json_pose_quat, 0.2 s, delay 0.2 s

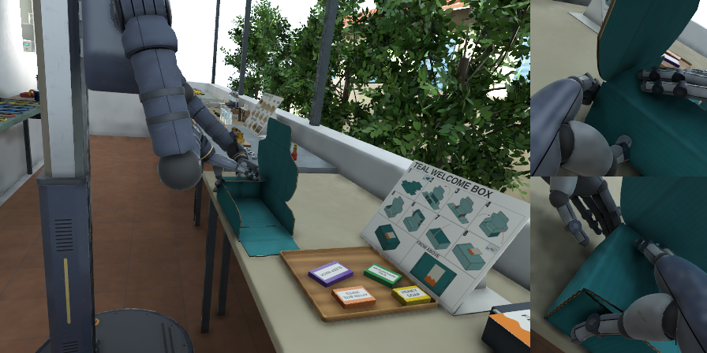R 349 8 854, 19 -7 -98, 98 6 18, 96, tips 44 13 123, 28 143 98, 10 156 98, -16 147 95, -40 123 85. L 425 82 848, -53 -72 -46, -78 62 -8, 66, tips 17 -41 119, 12 -122 112, -2 -121 122, -15 -122 115, -32 -112 97. Base. Camera 35 -1048 1234, 37 89 -28, 93 -35 11
{"right": {"position": [0.349, 0.008, 0.854], "rotation": [0.091, 0.686, 0.721, 0.039], "gripper": 0.096, "thumb": [0.044, 0.013, 0.123], "index": [0.028, 0.143, 0.098], "middle": [0.010, 0.156, 0.098], "ring": [-0.016, 0.147, 0.095], "little": [-0.040, 0.123, 0.085]}, "left": {"position": [0.425, 0.082, 0.848], "rotation": [0.455, 0.352, -0.777, 0.255], "gripper": 0.066, "thumb": [0.017, -0.041, 0.119], "index": [0.012, -0.122, 0.112], "middle": [-0.002, -0.121, 0.122], "ring": [-0.015, -0.122, 0.115], "little": [-0.032, -0.112, 0.097]}, "base": [0.000, 0.000, 0.000]}

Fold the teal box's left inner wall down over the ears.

{"right": {"position": [0.345, 0.006, 0.852], "rotation": [0.089, 0.689, 0.719, 0.035], "thumb": [0.045, 0.017, 0.123], "index": [0.026, 0.140, 0.100], "ring": [-0.016, 0.147, 0.096]}, "left": {"position": [0.424, 0.083, 0.848], "rotation": [0.456, 0.352, -0.777, 0.254], "gripper": 0.063, "index": [0.011, -0.121, 0.113], "middle": [-0.001, -0.117, 0.124], "ring": [-0.014, -0.122, 0.115]}}
